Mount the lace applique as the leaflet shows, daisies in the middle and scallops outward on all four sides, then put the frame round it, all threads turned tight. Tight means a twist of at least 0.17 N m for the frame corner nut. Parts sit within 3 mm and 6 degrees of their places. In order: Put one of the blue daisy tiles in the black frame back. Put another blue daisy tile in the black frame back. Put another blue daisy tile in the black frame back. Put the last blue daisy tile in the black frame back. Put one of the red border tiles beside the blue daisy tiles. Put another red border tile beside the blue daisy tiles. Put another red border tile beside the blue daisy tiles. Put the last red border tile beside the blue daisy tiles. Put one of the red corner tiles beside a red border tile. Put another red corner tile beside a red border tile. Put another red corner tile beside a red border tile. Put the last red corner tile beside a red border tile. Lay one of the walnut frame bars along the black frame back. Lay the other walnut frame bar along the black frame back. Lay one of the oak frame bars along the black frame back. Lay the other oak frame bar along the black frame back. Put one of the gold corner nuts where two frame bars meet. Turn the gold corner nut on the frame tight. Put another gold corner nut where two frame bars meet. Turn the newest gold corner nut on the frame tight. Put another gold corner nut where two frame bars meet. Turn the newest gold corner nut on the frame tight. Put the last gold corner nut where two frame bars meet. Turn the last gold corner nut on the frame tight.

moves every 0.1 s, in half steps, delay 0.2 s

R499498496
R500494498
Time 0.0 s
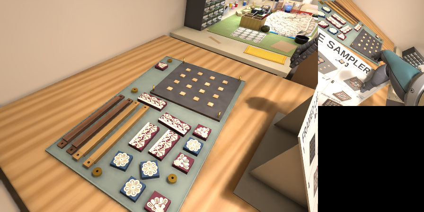C541 R614571374500600500418500557096t515488623i521606624m504606625r487607622l472604602e714502361

R500482498e502486500
R500466498e502470500
R499452496e504460499
R499446496e506458497
R499452496e504462499
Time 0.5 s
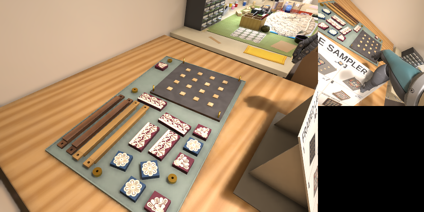C541 R613565374500600500418500557096t515488623i521606624m504606625r487607622l472604602e714496361

R500460498e504464501
R500460498e502464502
R500460498e502462500
R501464496e502466502
R501478496e503474504
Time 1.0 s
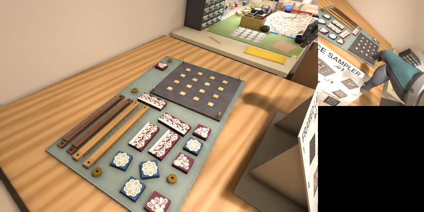C541 R613553374500600500418500557096t515488623i521606624m504606625r487607622l472604602e714485361

hold
hold
hold
hold
R499496496
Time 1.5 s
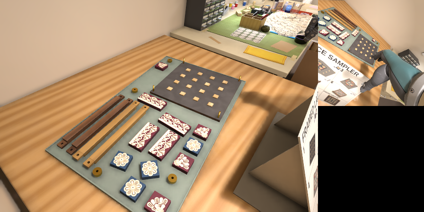C541 R614550374500600500418501557096t515488623i521606624m504606625r487607622l472604602e714481361

B502499501
B509495506
B519490513
B530484520
B540479525
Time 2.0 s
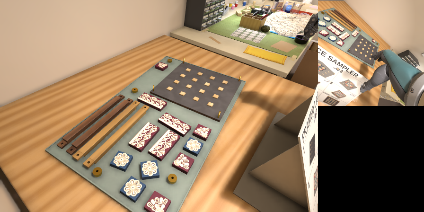C541 R610550375500600500417500556096t515488623i521606624m504606625r487607622l472604602e711481366

B547476530
B552474534
B554473536
B555472536
B553473535
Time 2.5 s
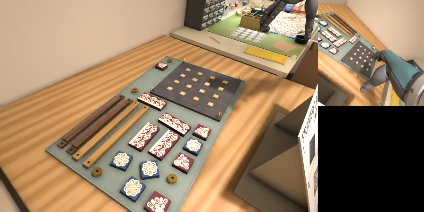C541 R582550394500600500411500546096t515488623i521606624m504606625r487607622l472604602e684481395

B550475532
B544478528
B536482523
B526486518
B515491511
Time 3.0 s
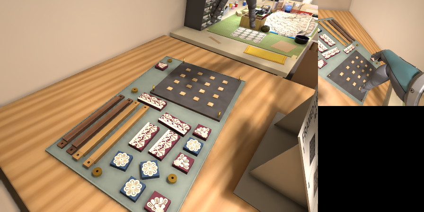C541 R552550409501600500406501535096t515488623i521606624m504606625r487607622l472604602e653481421

hold
hold
R501498496
hold
hold
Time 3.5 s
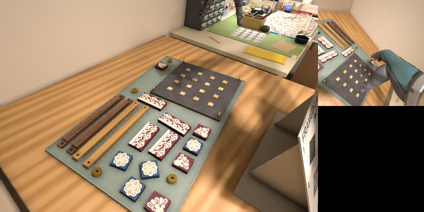C541 R548550410500600500406500533096t515488623i521606624m504606625r487607622l472604602e649481425

hold
hold
hold
hold
hold
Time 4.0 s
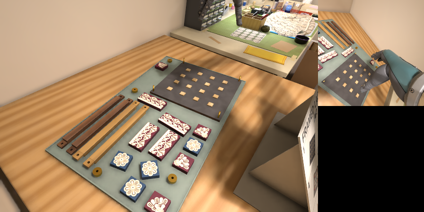C541 R548550411500600500406500533096t515488623i521606624m504606625r487607622l472604602e648481425

Ri501500500r500489501l500498501
Ri502500500m501500500r500458494l502476507
Ri502500500m502500500r502437467l506446496
Rm502500500r503452448l507440467
Rl504464455
Rl501491467
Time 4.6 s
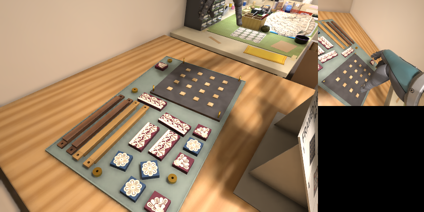C541 R548550411500600500406500533096t515488623i523605624m505606625r489548600l476560604e648481425

Rl500501488
Rr500500495l501500495
R500500498l501501496
R502502500498502500500r500500498l501500498
R503504506496506501500r500500499l500501499
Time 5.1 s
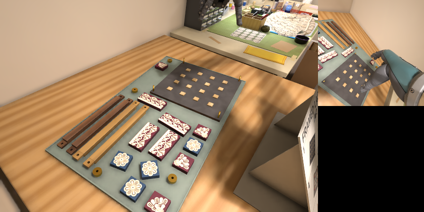C541 R548550411500600500406500533096t515488623i523606624m506606625r490540568l479538561e648481425

R503506510494510503500e513526508
R504510514492512503500e516538512
R504516518488514504500e518546514
R505522520486518504500e516552514
R504528518484520504500e512560515
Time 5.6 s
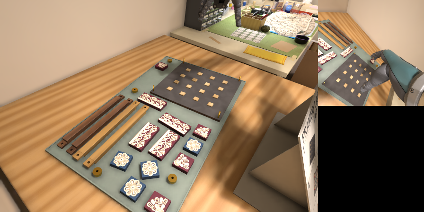C541 R548552414499600494409501540096t515488623i523606624m506606625r490540566l479539560e651488428

R500534516480520503500e512570517
R497542510478522501500e506578517
R492550503476522501500e502586516
R485554494476520501500e490588513
R480560483474518499500e477588511
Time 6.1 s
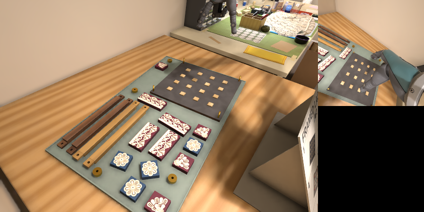C541 R548560418494598479417507555096t515488623i523606624m506606625r490540566l479539560e653503431

R472566469473518495500e471592510
R462568455473514495500e456590506
R452564440475510493500e440590502
R448564424477506491500e429588495
R441556409479502491500e416584489
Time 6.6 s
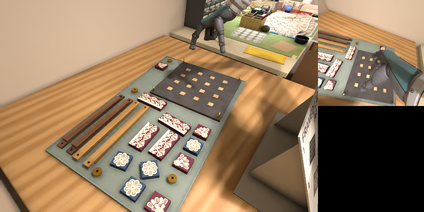C541 R540578410491589455428525564096t515488623i523606624m506606625r490540566l479539560e642533434

R438550395483500490500e405570484
R434542386486496488500e392558480
R435532377492492489500e385546473
R440524371497490490500e380534465
R446516368503488490500e378520460
